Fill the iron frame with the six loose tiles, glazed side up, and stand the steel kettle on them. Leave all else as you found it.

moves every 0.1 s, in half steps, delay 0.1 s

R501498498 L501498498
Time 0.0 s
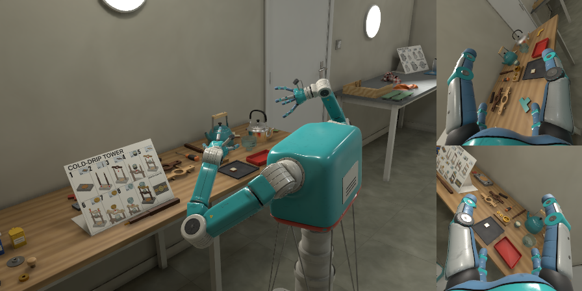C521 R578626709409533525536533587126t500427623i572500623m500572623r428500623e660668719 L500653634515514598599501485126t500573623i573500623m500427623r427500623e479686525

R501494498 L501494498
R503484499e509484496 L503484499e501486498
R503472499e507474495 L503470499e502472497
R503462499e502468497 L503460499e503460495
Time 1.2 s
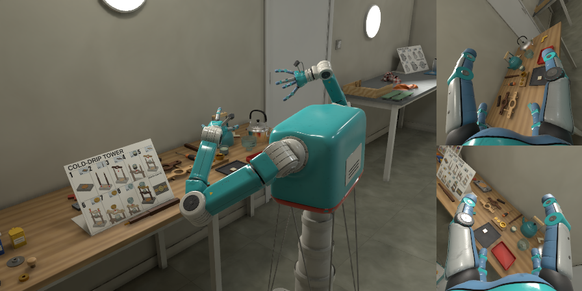C521 R578603709409533525535533587126t500427623i572500623m500572623r428500623e660646719 L501630634515514598599501485126t500573623i573500623m500427623r427500623e480664525

R502458501e501464498 L501458498e502458497
R501460498e499464497 L500458500e502460497
R501458498e501462498 L500458500e502460497
R500456500e500460500 L500456500e501458498
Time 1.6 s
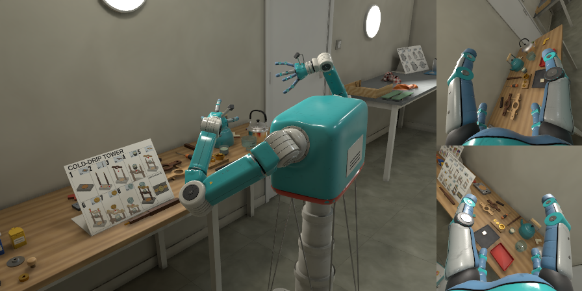C521 R578595709409533524536533587126t500427623i572500623m500572623r428500623e661638719 L501621634515514598599501485126t500573623i573500623m500427623r427500623e480655524

R500458500e498462499 L501458498e502458497
R501460498e498464499 L501460498e502460497
R501462498e499468497 L501464498e502462497
R500472500e500478496 L500472500e506468494
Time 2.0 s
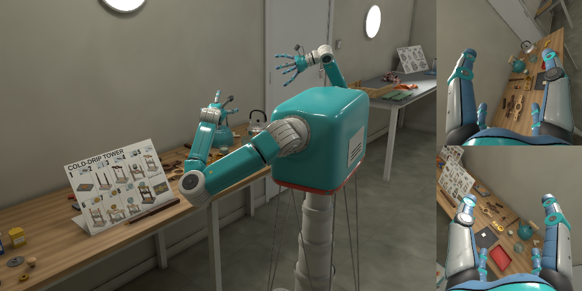C521 R578586709409533525536533587126t500427623i572500623m500572623r428500623e660629719 L500612634515514598599501485126t500573623i573500623m500427623r427500623e480645524

R500484500 L500484500e505480496
hold
hold
hold
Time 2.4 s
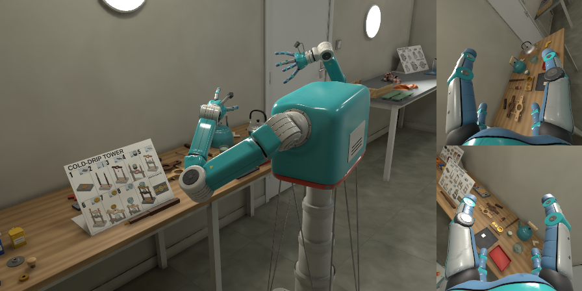C521 R578583709409533525536533587126t500427623i572500623m500572623r428500623e660625718 L500610634515514598599501485126t500573623i573500623m500427623r427500623e481641523

hold
hold
R491492552505508475500
R482488605509514452500
R477486616509516448500
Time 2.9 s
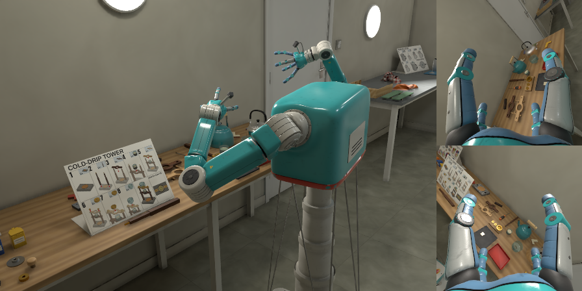C521 R577583714412539527540529587126t500427623i572500623m500572623r428500623e661620719 L500610634515514598599501485126t500573623i573500623m500427623r427500623e481641523

R479488610510516450500
R487488587510514462500
R494490554507508476500
R498494536504506484500e513416469
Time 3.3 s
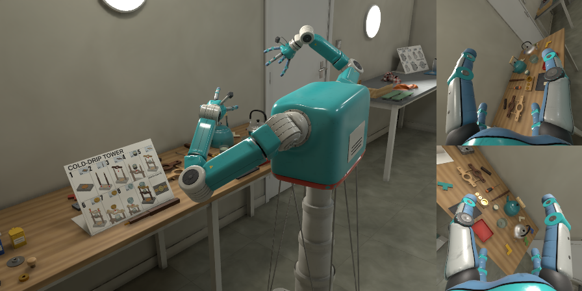C521 R572581737435565540556506583126t500427623i572500623m500572623r428500623e665591718 L500610634515514598599501485126t500573623i573500623m500427623r427500623e481641523

R502494536505506487500e525388440
R500490532504506489500e514370423
R495490529503506486500e486388436
R492492530503504486500e469426462
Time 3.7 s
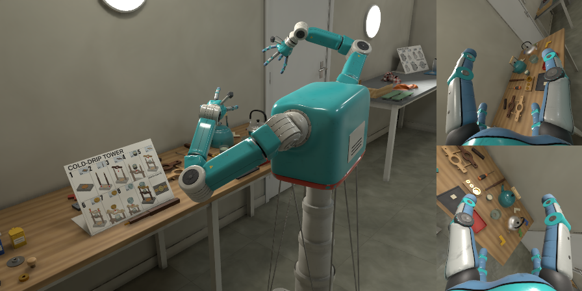C521 R572581745445571544560497580126t500427623i572500623m500572623r428500623e668566706 L500610634515514598599501485126t500573623i573500623m500427623r427500623e481641523

R494494531504504489500e467452477
R496496519504502493500
hold
R503496499500500500500
